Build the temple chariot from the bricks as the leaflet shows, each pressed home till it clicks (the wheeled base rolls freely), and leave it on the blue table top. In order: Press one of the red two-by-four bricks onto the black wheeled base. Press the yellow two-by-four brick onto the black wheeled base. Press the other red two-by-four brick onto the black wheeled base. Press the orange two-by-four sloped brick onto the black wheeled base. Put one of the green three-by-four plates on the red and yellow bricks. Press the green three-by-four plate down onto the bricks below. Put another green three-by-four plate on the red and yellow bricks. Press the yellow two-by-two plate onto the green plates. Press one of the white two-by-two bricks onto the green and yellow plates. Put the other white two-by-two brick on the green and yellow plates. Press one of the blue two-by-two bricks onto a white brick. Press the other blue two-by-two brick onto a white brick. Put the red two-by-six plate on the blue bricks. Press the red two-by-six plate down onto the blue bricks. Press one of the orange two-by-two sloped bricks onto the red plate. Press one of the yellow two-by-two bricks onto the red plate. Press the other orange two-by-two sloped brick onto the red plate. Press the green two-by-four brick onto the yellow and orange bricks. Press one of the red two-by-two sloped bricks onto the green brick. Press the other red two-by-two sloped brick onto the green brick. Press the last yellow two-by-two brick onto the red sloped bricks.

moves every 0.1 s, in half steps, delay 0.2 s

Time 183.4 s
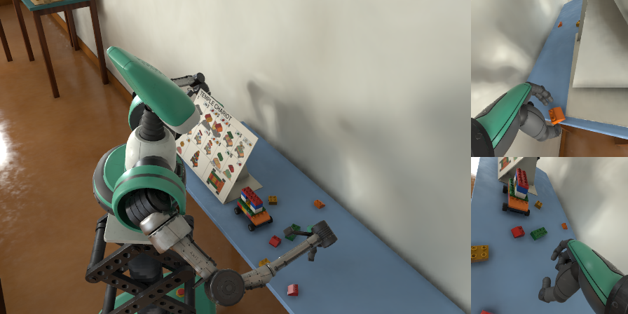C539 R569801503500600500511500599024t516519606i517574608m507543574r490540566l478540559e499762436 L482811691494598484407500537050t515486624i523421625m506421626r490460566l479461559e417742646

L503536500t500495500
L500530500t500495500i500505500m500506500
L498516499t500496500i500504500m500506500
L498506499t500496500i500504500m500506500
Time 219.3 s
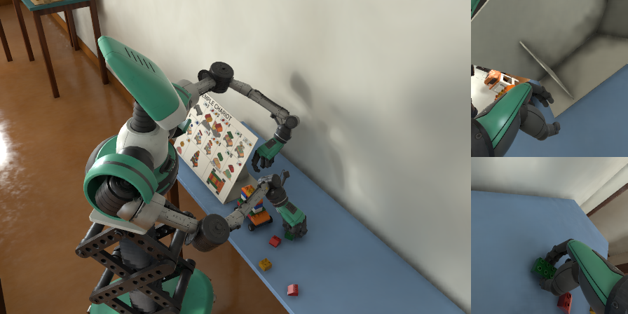C539 R560814538501600500586499449027t515523624i524565625m506566625r490540565l479539559e489758481 L535801608500600501588500548041t515481624i524425625m506425625r490460566l479461560e489725649

R487402509502488501500t503529490i498484495m500487495r500500497l501501498e524446472
R475400515502480501500l501501498e516458470
R456406528499464502500r500500497l501501498e509468467
R437416537499448502500r500501497l500500498e505472460
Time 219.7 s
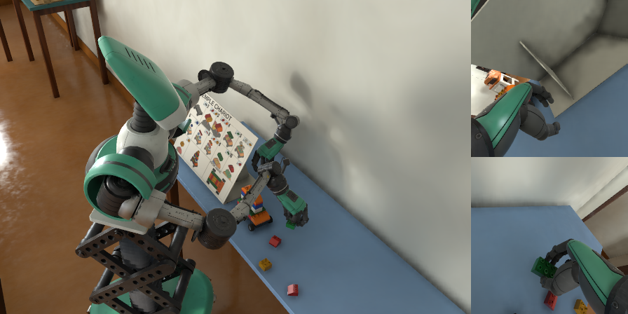C539 R558797540501600501589500454026t515525624i524565625m507566625r490540561l479540556e493748475 L535801608500600501588500548041t515481624i524425625m506425625r490460566l479461560e489725649

R422436545499434502500
R412454552502426501500r500501498l500500498
R405468557501422503500
R405474557501422503500
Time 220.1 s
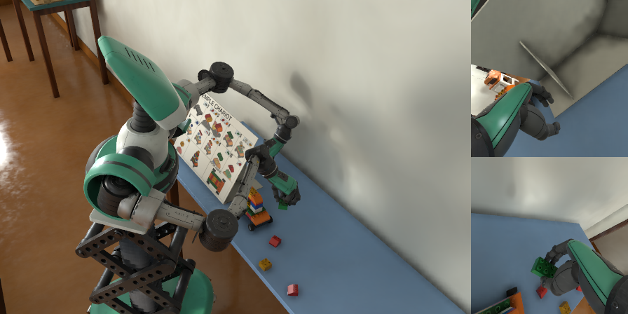C539 R545782547501600500599499489026t515525624i525565625m507566625r490541558l479540553e493744467 L535801608500600501588500548041t515481624i524425625m506425625r490460566l479461560e489725649

R415490551499428502500t504528490r500501499l500501499e498496481
R428508542502440501500e496502485
R452524528502460501500
R475532515502480501500r499501499l500501499
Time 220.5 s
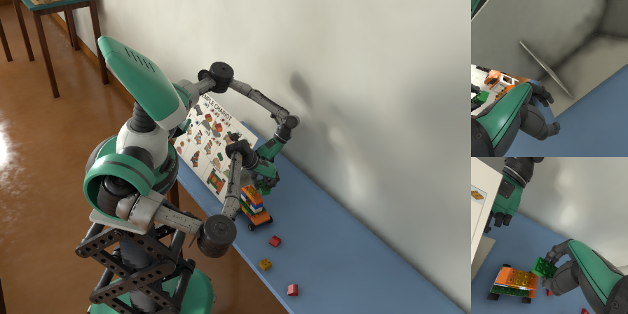C539 R527779558500600500592500540026t515525624i525565626m507566625r490542557l478541552e493744463 L535801608500600501588500548041t515481624i524425625m506425625r490460566l479461560e489725649

R494524504
R499510502
R500500500
hold
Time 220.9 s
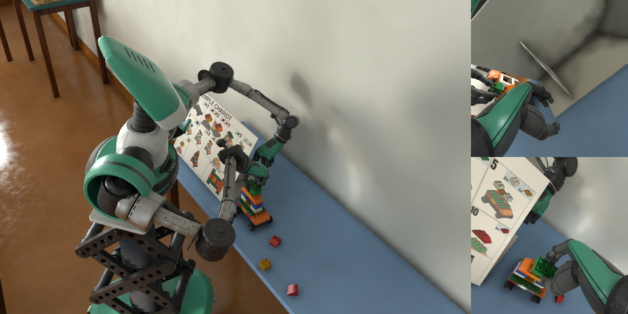C539 R522783560500600501586500551026t515525624i525565626m507566625r490542556l478542551e492746463 L535801608500600501588500548041t515481624i524425625m506425625r490460566l479461560e489725649

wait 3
R499502502
R498504504499502497500
R497506505497502497500
R497504503497502497500
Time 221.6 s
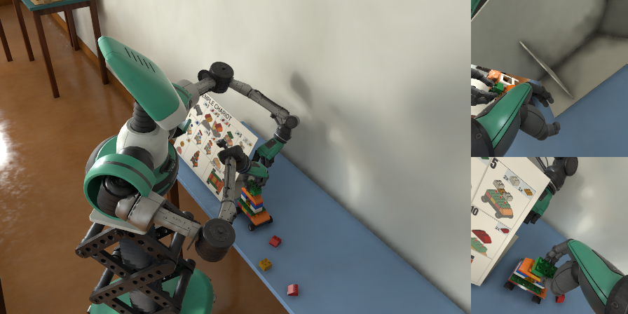C539 R522784561500600501586499551026t515525624i525565626m507566625r490543556l478542551e492746463 L535801608500600501588500548041t515481624i524425625m506425625r490460566l479461560e489725649

R499504502t505528490r500501500
R499504502
R499504502
R500504500
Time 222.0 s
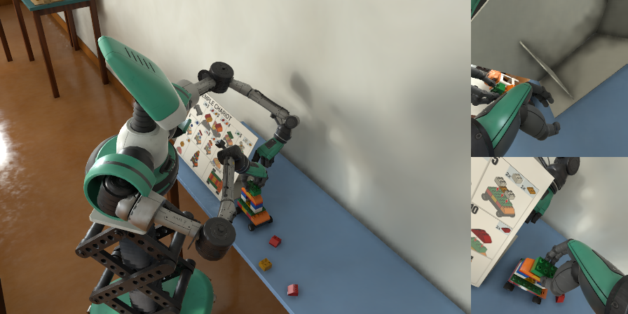C539 R522785561502600499587499550026t516525624i525566626m507566625r490543556l478542551e492747464 L535801608500600501588500548041t515481624i524425625m506425625r490460566l479461560e489725649

R498502499
R495502497
R496504498
R500506500
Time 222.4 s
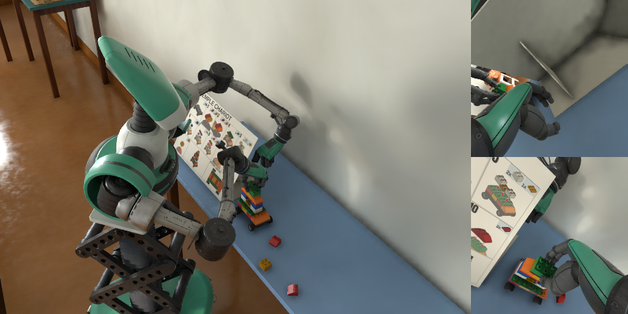C539 R522785561502600499587498550026t516525624i525566626m507566625r490543556l478542551e492747464 L535801608500600501588500548041t515481624i524425625m506425625r490460566l479461560e489725649

R500512500
R500520500
R501524498
R501526498
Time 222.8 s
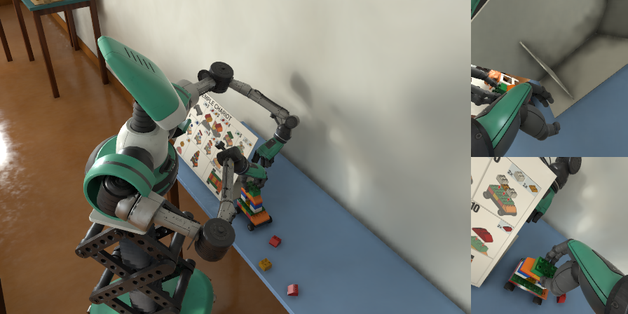C539 R522786561503600500586498550025t516525624i525565625m507566625r490543556l478542551e492747464 L535801608500600501588500548041t515481624i524425625m506425625r490460566l479461560e489725649

R501526498t502529490
hold
R501512498
R502504496
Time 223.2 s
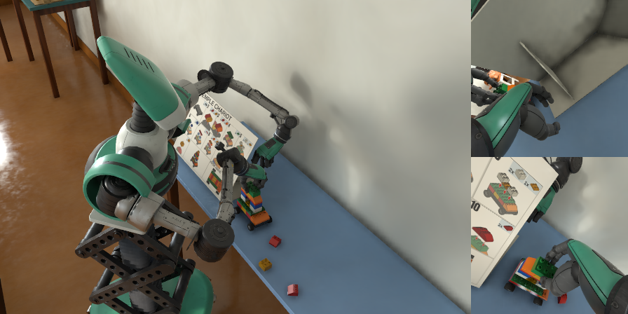C539 R522787562503600500587498550025t515525624i524565625m507565624r490543556l478542551e491748464 L535801608500600501588500548041t515481624i524425625m506425625r490460566l479461560e489725649

R501502498
hold
hold
hold
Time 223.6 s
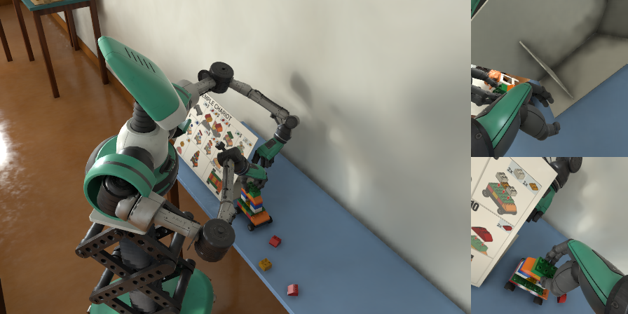C539 R522787561502600499587498550026t515525624i524565625m507566624r490543556l478542551e492748464 L535801608500600501588500548041t515481624i524425625m506425625r490460566l479461560e489725649

R500502500t501515497i498492498m499493498
R501500498t500499500i500499500m500499500
Ri500501500m500501500
R498496499t500499500i500502500m500502500
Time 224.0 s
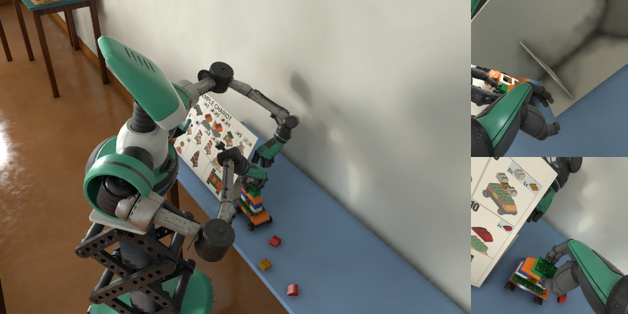C539 R522786561502600499587498550027t515524624i524566626m507566625r490543556l478542551e492748464 L535801608500600501588500548041t515481624i524425625m506425625r490460566l479461560e489725649

R498482499t500499500i500502500m500502500
R502466496t500498500i500502500m500502500
R511454472500492500500t500493500i500509500m500508500r500498503l500498503e501474470
R522458444500482500500t500488500i500514500m500513500r500499503l500499503e491470439
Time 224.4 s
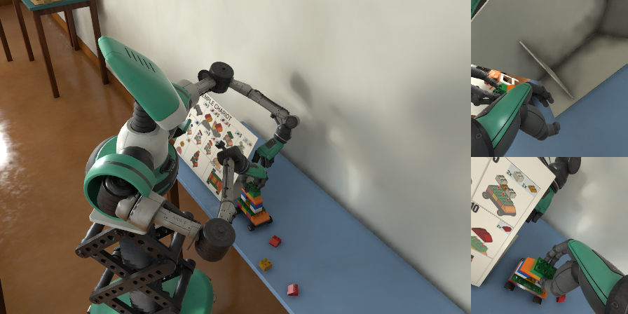C539 R522783561502600499587498550032t515522624i524568626m507569625r490543556l478542551e492746464 L535801608500600501588500548041t515481624i524425625m506425625r490460566l479461560e489725649

R534484412501472503500t500490500i500513500m500512500r500498506l501498506
R540516395501466503500r500500504l501500504
R544538386501462503500r500499503l500500503
R545544384499462502500r500500502l500500502
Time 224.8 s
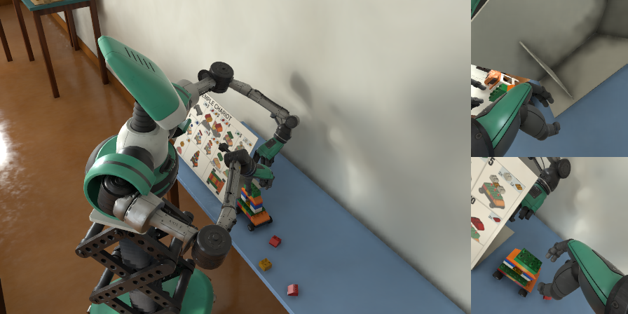C539 R528780546502600500577499564056t515511624i524583626m507582625r490541562l478540556e487743448 L535801608500600501588500548041t515481624i524425625m506425625r490460566l479461560e489725649

R545546384499462502500r500500502
R544544386500462500500r500500502
R544544386500460500500t500501500r500500502l501500501
R542546385499460502500
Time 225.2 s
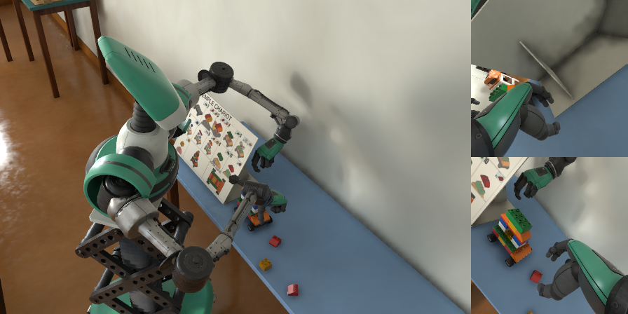C539 R536789523501600500557499582058t515510624i524583626m507583625r490541564l478540558e476743433 L535801608500600501588500548041t515481624i524425625m506425625r490460566l479461560e489725649

R542546385499462502500r500499501
R541546387499462502500r500499501l500499501
R543544388499462502500
R541544393499462502500
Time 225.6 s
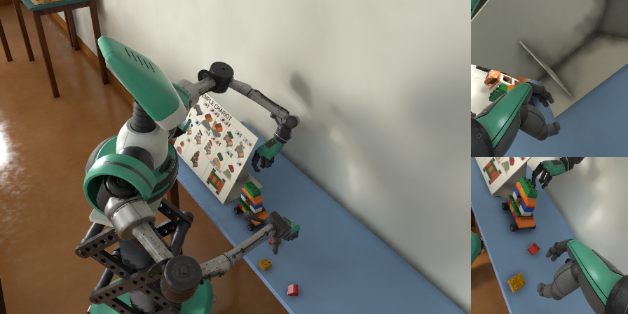C539 R545798500500600500534500594057t515511624i524583626m507583625r490540566l479540559e471745429 L535801608500600501588500548041t515481624i524425625m506425625r490460566l479461560e489725649

R536542402498466499500
R529538419498470499500
R520534443498480499500e524500524
R513528466498488499500
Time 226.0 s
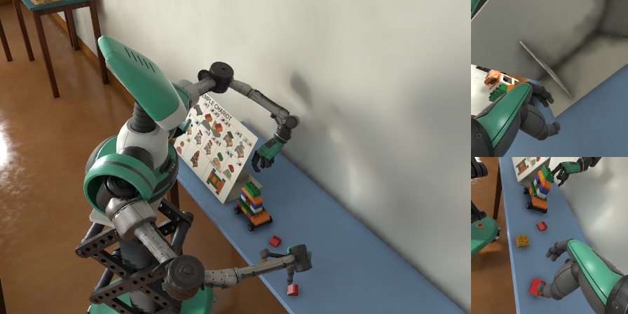C539 R553806480500600500510500599057t515511624i524583626m507583625r490540566l478539560e475747434 L535801608500600501588500548041t515481624i524425625m506425625r490460566l479461560e489725649

R505518485
R502506496
hold
hold
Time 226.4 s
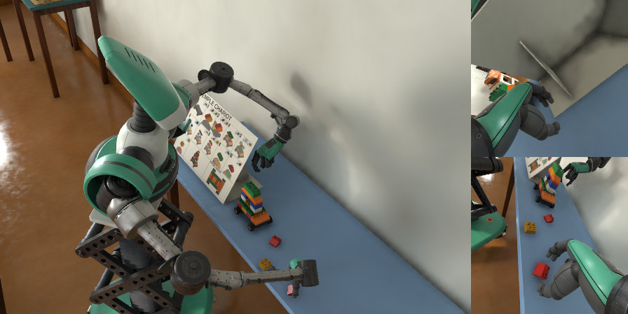C539 R555810476500600500505500600057t515511624i524583626m507583625r490540566l478539560e477748436 L535801608500600501588500548041t515481624i524425625m506425625r490460566l479461560e489725649

hold
R502516501t500506500i499495499m499495500
R505530504501498503500
R502538505i500495500m500495500
R500530504500500500500t500504500i500495500m500495500
R498518499t500504500m500495500
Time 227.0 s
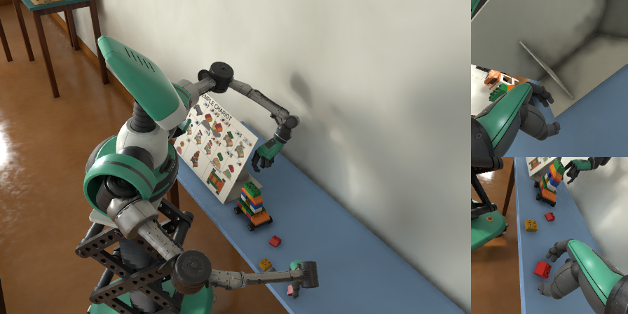C539 R555814476499600500504500600048t515515624i524579625m506578625r490540566l478539560e479749439 L535801608500600501588500548041t515481624i524425625m506425625r490460566l479461560e489725649

R500506500i500495500m500495500
Rt500503500i500496500m500496500
Rt500503500i500496500m500496500
Rt500503500i500496500m500496500
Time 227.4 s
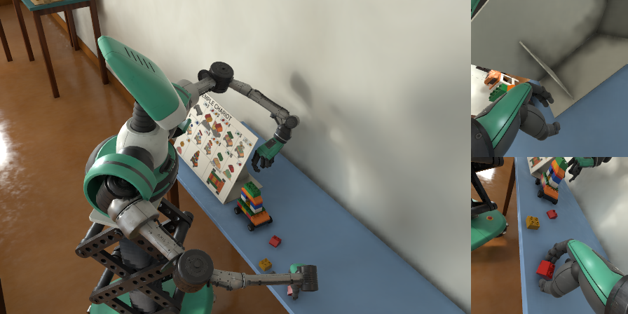C539 R555817477500600500505500600040t515519624i524574625m506574625r490540566l478539560e478750440 L535801608500600501588500548041t515481624i524425625m506425625r490460566l479461560e489725649

Rt500504500i500496500m500496500
Ri500495500m500496500
Rt500504500i500495500m500496500
Rt500499500i499495500m500501500
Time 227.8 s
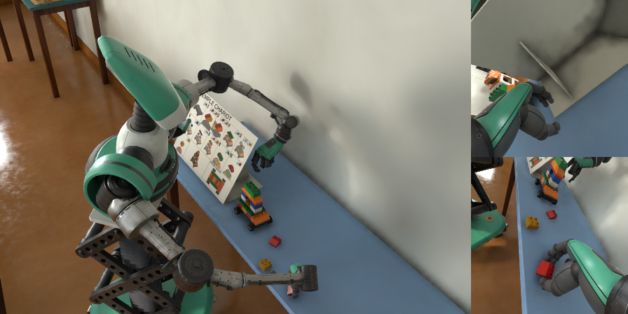C539 R555817477500600500505500600032t515523624i524572625m506568625r490540566l478539560e478750440 L535801608500600501588500548041t515481624i524425625m506425625r490460566l479461560e489725649

Ri499494500m500501500
Ri499494500
Ri500493500
Ri500492499
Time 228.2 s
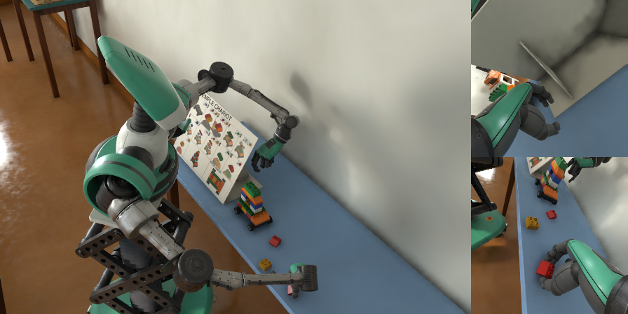C539 R555817477500600500505500600031t515522624i524569626m506569625r490540566l478539560e478750440 L535801608500600501588500548041t515481624i524425625m506425625r490460566l479461560e489725649

Ri500492499
Rt501511498i499493498m500495499r500500499l501500499
Rt502524494i498489496m500490496r500500497l501500497
Rt503532490i497485495m499486495
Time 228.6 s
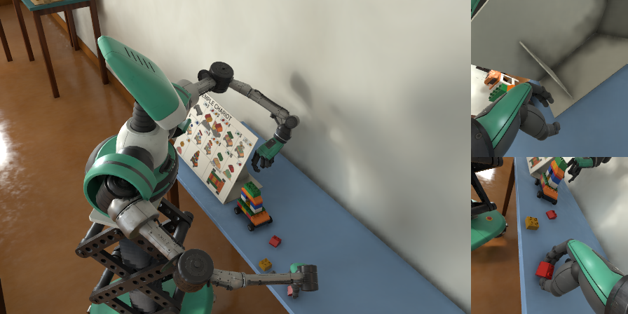C539 R555817477500600500505500600031t515521624i524565626m506568625r490540566l478539560e478750440 L535801608500600501588500548041t515481624i524425625m506425625r490460566l479461560e489725649

Rt503529490i497484494m499488495r500500497l501500497
Rt503529490i497482494m499487495r500500497l501500497
hold
R500500496r500500497l500500498
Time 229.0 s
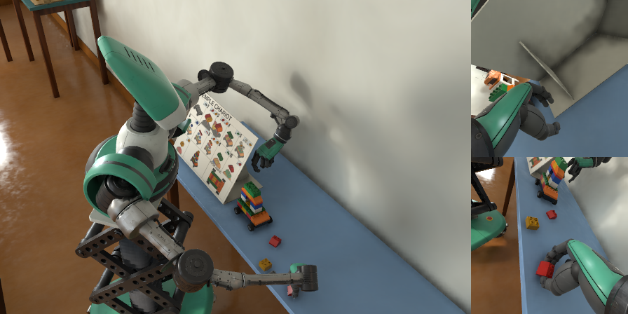C539 R555817477500600500505500600026t515525624i524565626m506566625r490540563l479539556e478750440 L535801608500600501588500548041t515481624i524425625m506425625r490460566l479461560e489725649

R499484497r500501497l500500498
R497460505500502500500
R492434527500508500500
R481424551500516500500r500501498l500501499e478474461
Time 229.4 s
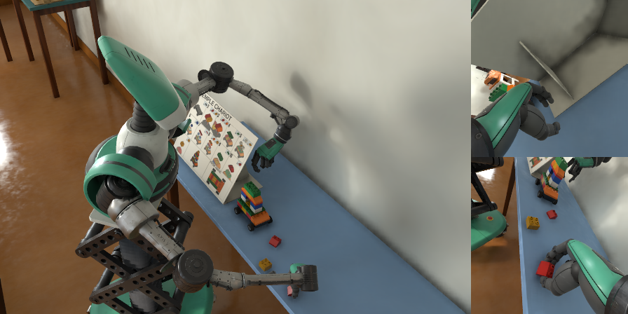C539 R555815476500600500505500600026t515525624i524565626m506566625r490540559l479539553e478749438 L535801608500600501588500548041t515481624i524425625m506425625r490460566l479461560e489725649

R468428578500524500500e475474460
R461438599500532500500
R454446613500536500500r499501499l500501499
R454450620501538498500
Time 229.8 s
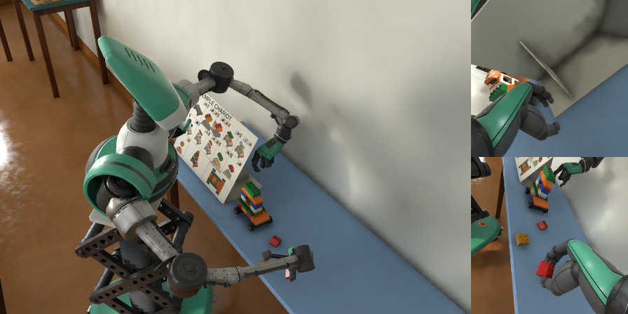C539 R552802486500600500515500599026t515525624i524565626m506566625r490541557l479540552e474745432 L535801608500600501588500548041t515481624i524425625m506425625r490460566l479461560e489725649

R453452621503538499500
R451452621502538501500r500502499l500501499
R451452621502538501500e532482526
R453452621502540501500e543482540
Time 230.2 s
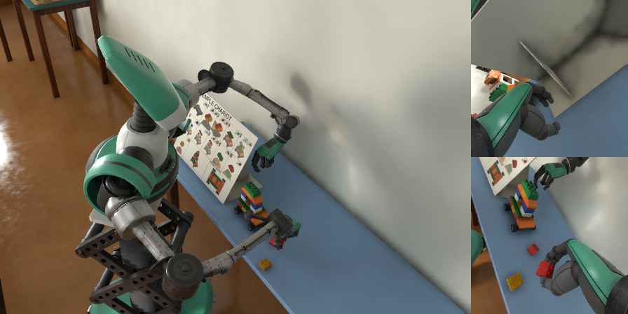C539 R542792509500600499539501592026t515525624i524565626m506566625r490542556l478541551e473743430 L535801608500600501588500548041t515481624i524425625m506425625r490460566l479461560e489725649

R453452621503540499500
R451452621500538500500
R452452619500538500500
R453456615500538500500
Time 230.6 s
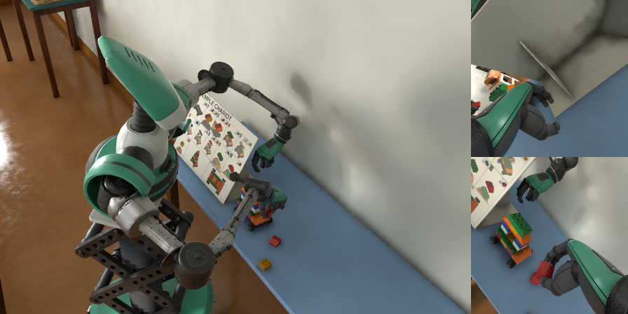C539 R531782536500600500565500576026t515525624i524565626m506566625r490543556l478542550e484739441 L535801608500600501588500548041t515481624i524425625m506425625r490460566l479461560e489725649

R458474606503534499500
R462492592501530498500e535496596
R474516561500520500500
R487528529500510500500
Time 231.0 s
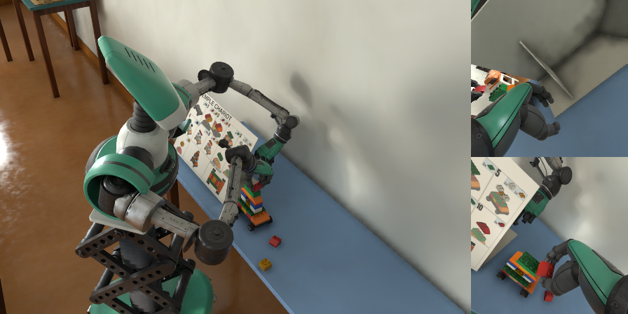C539 R522775558500600500581500558026t515525624i524565626m506566625r490543556l478542550e494739461 L535801608500600501588500548041t515481624i524425625m506425625r490460566l479461560e489725649

R497524507
hold
hold
hold
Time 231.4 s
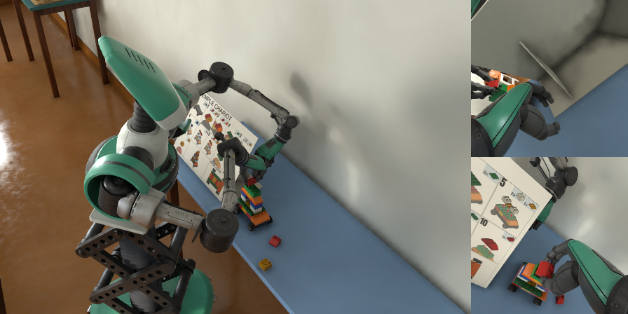C539 R520779564500600500585500552026t515525624i524565626m506566625r490544556l478542550e494740466 L535801608500600501588500548041t515481624i524425625m506425625r490460566l479461560e489725649

hold
hold
hold
R498502499501502498500
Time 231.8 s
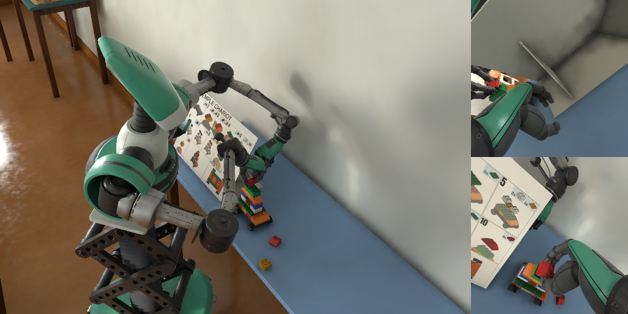C539 R520779564500600500585500552026t515525624i524565626m506566625r490543556l478542550e494740466 L535801608500600501588500548041t515481624i524425625m506425625r490460566l479461560e489725649

R501506498503504499500
R501506498503504499500
R501506498503504499500
R500504500
R500504500
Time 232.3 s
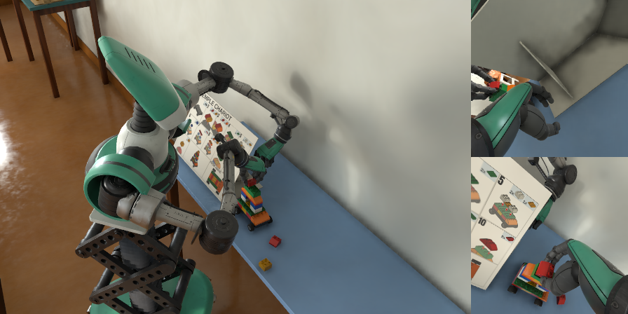C539 R520780564500600502586499550026t515525624i524565626m506566625r490543556l478542550e494741465 L535801608500600501588500548041t515481624i524425625m506425625r490460566l479461560e489725649

R500504500
R500504500
R498504499
R495504497
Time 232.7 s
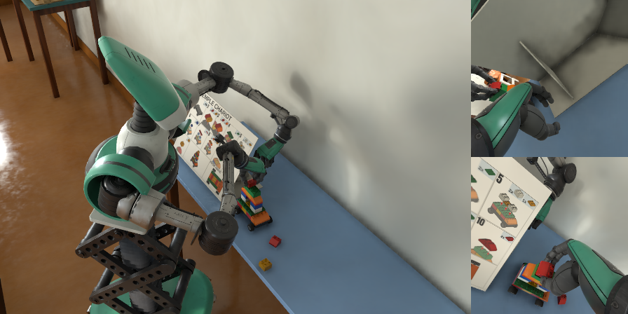C539 R520781564501600502587498550026t515525624i524565626m506566625r490543556l478542550e494742465 L535801608500600501588500548041t515481624i524425625m506425625r490460566l479461560e489725649

R496506498
R500506500
R500512500
R500520500
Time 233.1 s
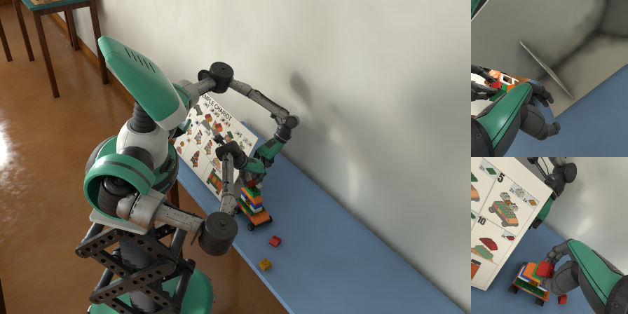C539 R520781564501600503587498550025t515525624i524565626m506566625r490544556l478542550e494742465 L535801608500600501588500548041t515481624i524425625m506425625r490460566l479461560e489725649

R501524498
R501522498
hold
hold
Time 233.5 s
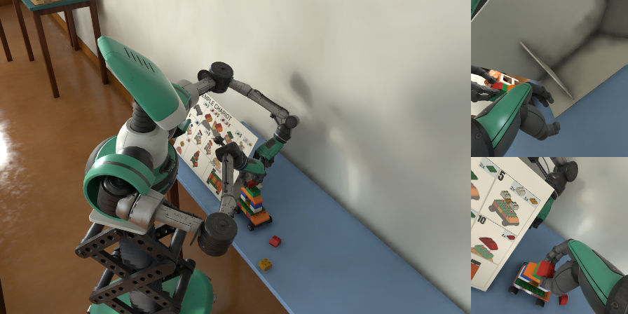C539 R520782564501600503587498550025t515525624i524565626m506566624r490544556l478542550e494743465 L535801608500600501588500548041t515481624i524425625m506425625r490460566l479461560e489725649

R501512498
R501506498
R501506498
hold
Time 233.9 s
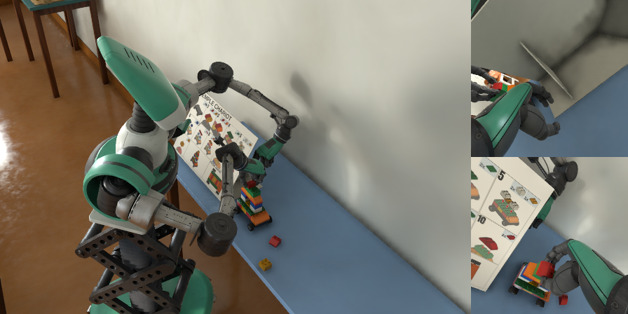C539 R520782564501600503587498550025t515525624i524565626m506566624r490544556l478542550e494743465 L535801608500600501588500548041t515481624i524425625m506425625r490460566l479461560e489725649

R498506499
hold
hold
hold
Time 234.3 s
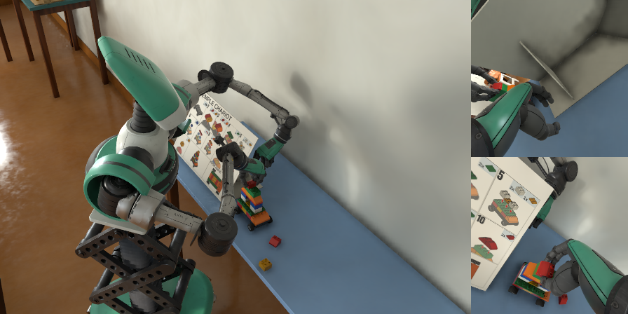C539 R520782564501600503587498550025t515525624i524565626m506566624r490544556l478542550e494743465 L535801608500600501588500548041t515481624i524425625m506425625r490460566l479461560e489725649

hold
R500504500t502522494i498487496m500490497
Rt501508499i500495499m500497499
R501502498t500499500i500501500m500501500
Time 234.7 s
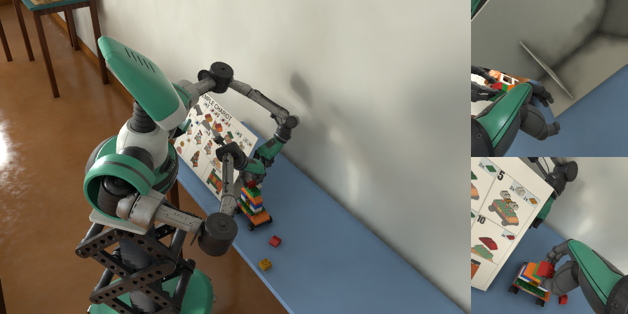C539 R520782564501600502587498550026t515525624i524565626m506566625r490543556l478542550e494743465 L535801608500600501588500548041t515481624i524425625m506425625r490460566l479461560e489725649

R499498497t500499500
R498484499t500499500i500502500m500502500
R501466498500502500500t500498500i500502500m500502500e505478503
R506440492500508500500t500495500i500507500m500506500r500499501l500499501
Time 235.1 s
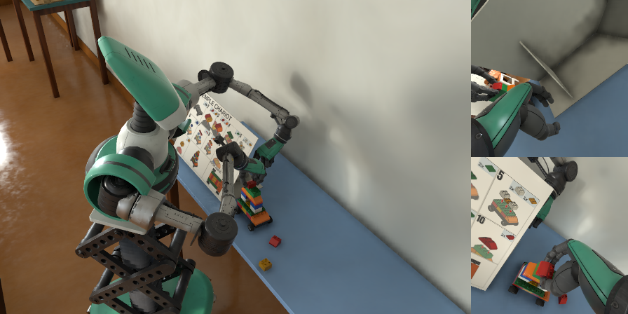C539 R520782564501600502587498550030t515522624i524567626m506568625r490544556l478542550e494743465 L535801608500600501588500548041t515481624i524425625m506425625r490460566l479461560e489725649

R512430479500520500500t500490500i500513499m500511500r500499502l501497503
R525464456498542499500t500489500i500514499m500513500r500499505l500499504
R539510434498562499500t500493500r500497505l501499503
R547554423497574501500i500504500r500498506l501500506e492520488
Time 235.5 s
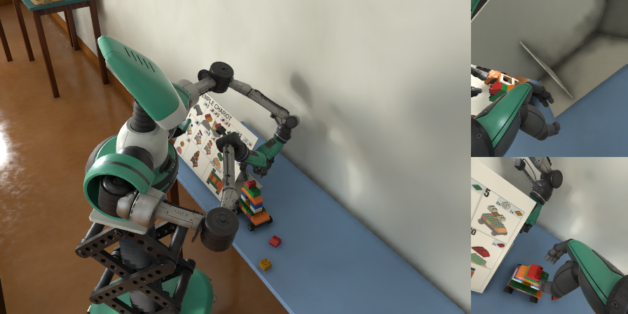C539 R522771561501600502591498541046t515516624i524577626m506576625r490542557l478540552e495738465 L535801608500600501588500548041t515481624i524425625m506425625r490460566l479461560e489725649

R549576419499576502500r500499505l501499504e489530490
R549586419497576501500l500500504e489536495
R548588421497574501500r500500502e487542500
R544586423498570499500e487542505
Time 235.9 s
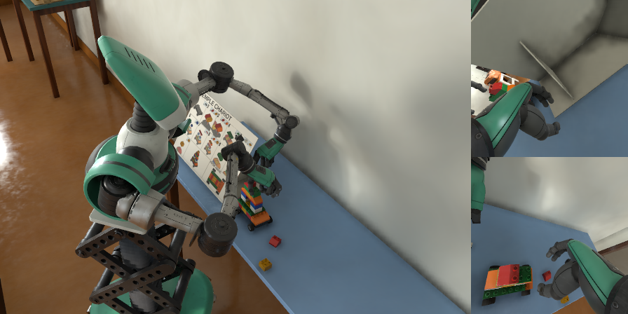C539 R532784544501600501599500486058t515511624i524583625m506583625r490540565l479539558e493743462 L535801608500600501588500548041t515481624i524425625m506425625r490460566l479461560e489725649

R539584430498564499500e488538508
R531582442498554499500e488536512
R524576458498540499500e489532515
R514562475498524499500
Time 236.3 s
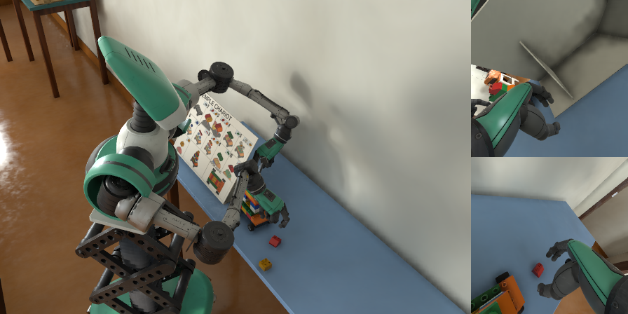C539 R540801530500600500583500444058t515511624i524583625m506583625r490540566l478539559e490750463 L535801608500600501588500548041t515481624i524425625m506425625r490460566l479461560e489725649

R506546487500512500500
R502524496
hold
hold
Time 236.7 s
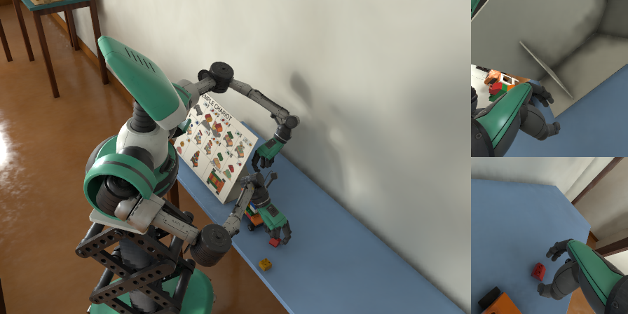C539 R542811526500600500576500435058t515511624i524583625m506583625r490540566l478539559e488755465 L535801608500600501588500548041t515481624i524425625m506425625r490460566l479461560e489725649

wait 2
R503514503500498500500t500506500i500495500m500495500
R504530506500496500500
R502536505i500495500
R500530500t500504500i500495500m500496500
